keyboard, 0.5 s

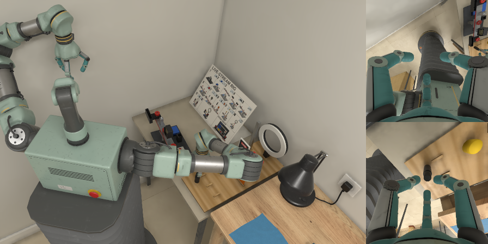R 148 1219 816, 0 100 0, 86 0 -50, 32, tips 0 -24 147, 21 12 146, -21 12 146. L -406 768 965, 0 100 -1, 83 1 56, 59, tips 0 38 139, 32 -19 139, -32 -19 139. Base. Camera 1340, 4 73 68, 100 -6 0

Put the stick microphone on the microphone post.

R> f23
